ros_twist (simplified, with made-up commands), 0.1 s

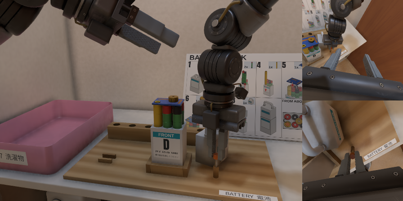R 398 -370 877, 0 0 -100, -57 -82 0, 13. L 252 -249 1149, 28 -82 -50, -87 -44 22, 60. Camera -197 -267 1178, 96 8 -27, 7 -100 -4

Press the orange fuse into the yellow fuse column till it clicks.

right_twist: {linear: {x: 0.002, y: 0.012, z: 0.222}, angular: {x: 0.02, y: 0.02, z: -0.20}}
right_gripper: {position: 0.000}
left_twist: {linear: {x: 0.000, y: 0.000, z: 0.000}, angular: {x: 0.00, y: 0.00, z: 0.00}}
left_gripper: {position: 0.060}
